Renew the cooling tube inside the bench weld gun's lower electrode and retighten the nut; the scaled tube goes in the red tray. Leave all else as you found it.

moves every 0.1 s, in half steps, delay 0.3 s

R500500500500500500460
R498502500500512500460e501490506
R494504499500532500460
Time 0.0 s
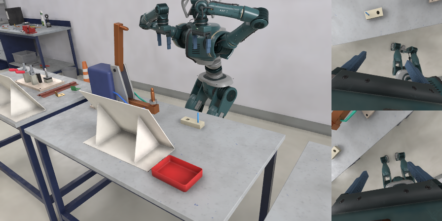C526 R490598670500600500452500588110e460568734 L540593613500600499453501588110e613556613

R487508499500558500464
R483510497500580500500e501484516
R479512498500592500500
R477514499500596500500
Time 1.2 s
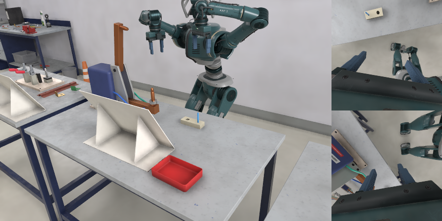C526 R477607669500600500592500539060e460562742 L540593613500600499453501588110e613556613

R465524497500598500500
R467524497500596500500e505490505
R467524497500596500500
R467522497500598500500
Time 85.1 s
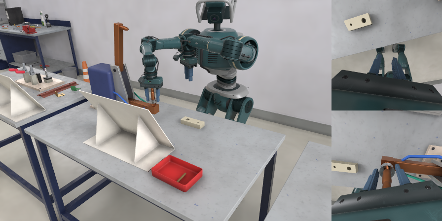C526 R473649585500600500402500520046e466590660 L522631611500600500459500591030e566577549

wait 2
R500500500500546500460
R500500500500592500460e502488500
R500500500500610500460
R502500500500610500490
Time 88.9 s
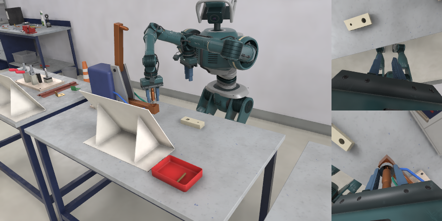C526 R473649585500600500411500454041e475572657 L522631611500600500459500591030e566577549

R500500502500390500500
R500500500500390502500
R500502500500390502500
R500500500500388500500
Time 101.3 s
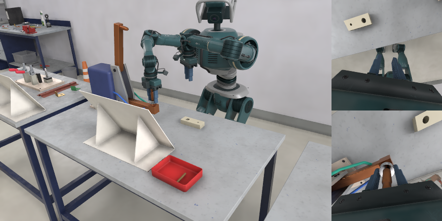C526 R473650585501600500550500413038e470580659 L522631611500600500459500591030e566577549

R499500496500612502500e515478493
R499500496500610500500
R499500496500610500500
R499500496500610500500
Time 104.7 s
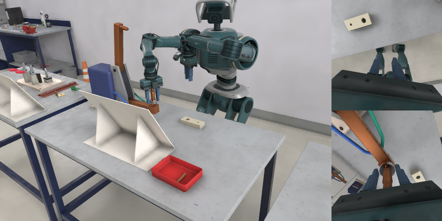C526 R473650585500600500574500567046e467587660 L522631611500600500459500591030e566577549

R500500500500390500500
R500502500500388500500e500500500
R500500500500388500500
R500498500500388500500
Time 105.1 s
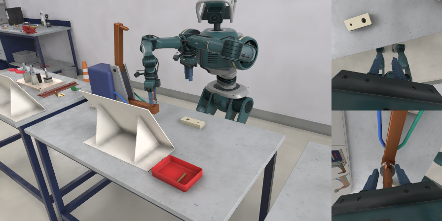C526 R473650585500600500502500600046e467589660 L522631611500600500459500591030e566577549

R500500500500390500500
R500500500500390500500
R500500500500396500500
R500500500500436500500
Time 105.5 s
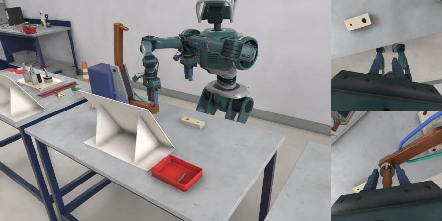C526 R473650585500600500428500569046e466590660 L522631611500600500459500591030e566577549

R500500500500476502500
hold
R500500500
R500502500500508500460
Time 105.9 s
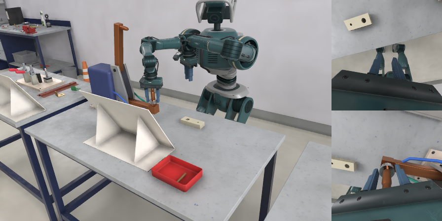C526 R473650585500600500401500517046e466591660 L522631611500600500459500591030e566577549

R500502500500546500460
R500500500500588498460
R500500500500608498500
R502500500500610500500
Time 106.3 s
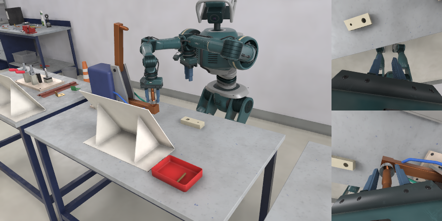C526 R473650585500600500403500522039e466591660 L522631611500600500459500591030e566577549

R502500500500610500500
R502500500500610500500e504484499
R504500499500610500500
R503500497500610500500
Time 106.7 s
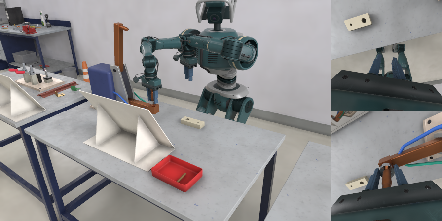C526 R473650585500600500447500585039e466590660 L522631611500600500459500591030e566577549

R503500497500610500500
R503500495500612500500
R503500495498612500500
R503500493498610500500
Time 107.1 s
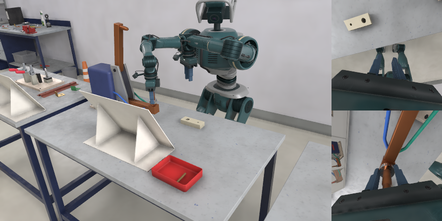C526 R473650585500600501525500597039e467587660 L522631611500600500459500591030e566577549

R503500493498610500500
R503500493498610500500
R500500492498612500500
R500500492498612500500e507482496
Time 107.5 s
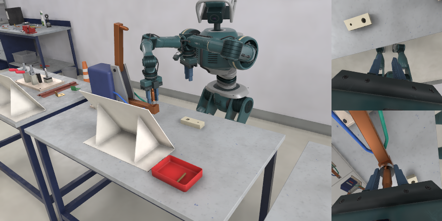C526 R473650586500600501588499547039e468586660 L522631611500600500459500591030e566577549

R500500492497612503500
R498500492497606503500
R498500492498580502500
R498500492498554500500
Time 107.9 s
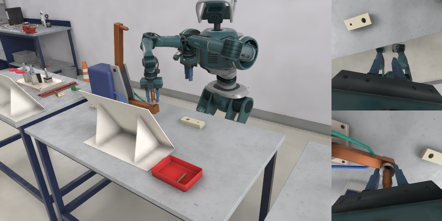C526 R473650586501600501595500467039e469583659 L522631611500600500459500591030e566577549

R497500495498540500500
R497500495498536500500
R497500495498536500500
R497500495498542502500
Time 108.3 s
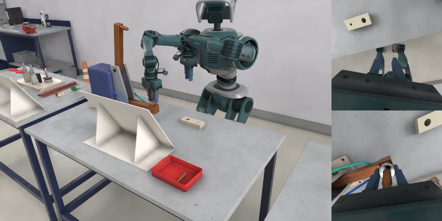C526 R473650586500600501564500423039e469581659 L522631611500600500459500591030e566577549

R497500495498568502500
R497500495498594500500
R497500495498606500500
R497500495500606500500
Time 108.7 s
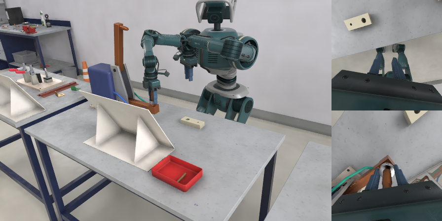C526 R473650586500600501537500407038e470580659 L522631611500600500459500591030e566577549

R497500497500582502500
R497500497500554502500
R497500497500540500500
R497500497498536500500e506488499
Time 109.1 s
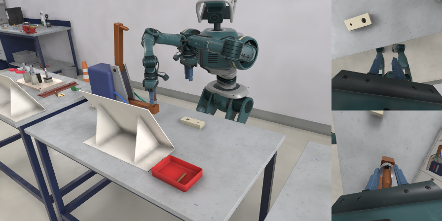C526 R473650585501600500465501407038e471578658 L522631611500600500459500591030e566577549

R497500497498536500500
R498500498500542500500
R498500498500568500500
R498500498500586500500
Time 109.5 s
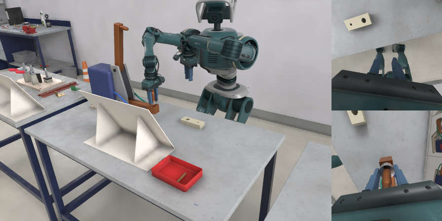C526 R473650585500600500438501421038e472576658 L522631611500600500459500591030e566577549

R498500498500562500500
R498500498500524500500
hold
hold
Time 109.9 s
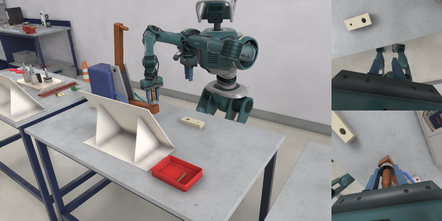C526 R473650585500600500408501461038e473574657 L522631611500600500459500591030e566577549

R500500498500452500514
R500500498500408500507
R498500500500390500500
R498500500500390500500
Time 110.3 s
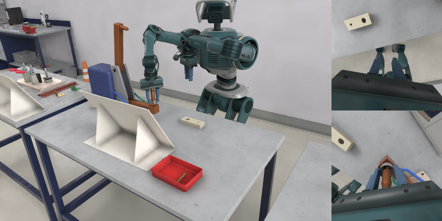C526 R473650585500600500408500462040e473574657 L522631611500600500459500591030e566577549

R500500502500388500500
R502500500498390500500
R500500500500390500500
R500500500500388500500
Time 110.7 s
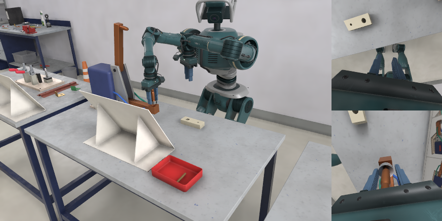C526 R473650585500600500464501407045e471578658 L522631611500600500459500591030e566577549

R500502500500388500500
R500500500500390500500
R500500500500390500500
R500500500500388500500e498504502
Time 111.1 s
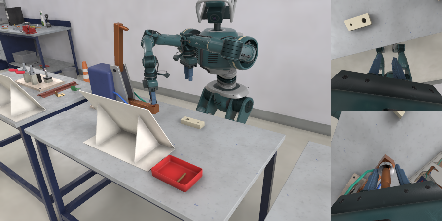C526 R473650585500600500544500410045e469582659 L522631611500600500459500591030e566577549

R500500500500388500500
R500500500500390500500
R500500500500390500500
R500500500500390500500
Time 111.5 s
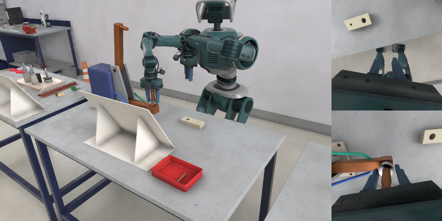C526 R473650585500600501596500471045e469584659 L522631611500600500459500591030e566577549

R500502500500388500500
R500500500500388498500
R500500500500390500500
R500500500500390500500
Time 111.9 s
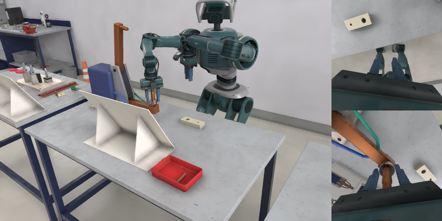C526 R473650585500600500586500551045e468586660 L522631611500600500459500591030e566577549

R500500500500388500500
R500500500500388500500
R500502500500388500500
R500500500500390500500e500504498
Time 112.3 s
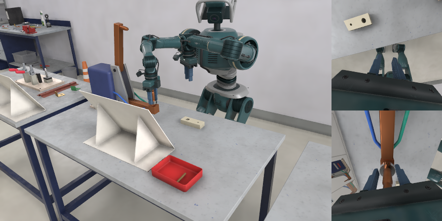C526 R473650585500600500522500598045e467589660 L522631611500600500459500591030e566577549

R500500500500388500500
R500500500500390500500
R500500500500388500500
R498500500500398500500
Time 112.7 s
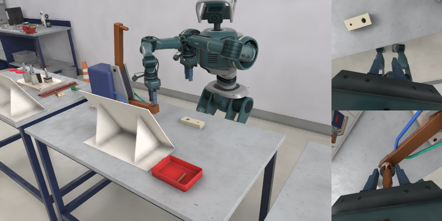C526 R473650585500600500443500582045e466590660 L522631611500600500459500591030e566577549

R500500500500434500500
R500500500
hold
hold
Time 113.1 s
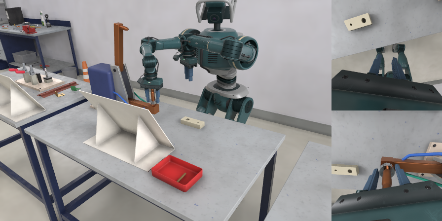C526 R473650585500600500402500521045e466592660 L522631611500600500459500591030e566577549

R500500500500546500460
R500500500500590500460
R500500500500610500460e503488495
R500500500500612500490
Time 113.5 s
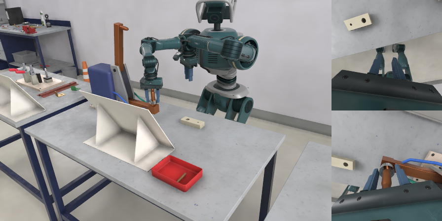C526 R473650585500600500402500520045e466592660 L522631611500600500459500591030e566577549

R502500500500610500490
R502500500500610500490
R502500498500612500500
R503500497500610500500
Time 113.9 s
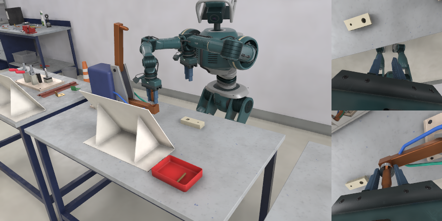C526 R473650585500600500446500584039e466590660 L522631611500600500459500591030e566577549

R503500497500610500500
R503500495500610500500e505488497
R503500495500612500500
R503500495500612498500
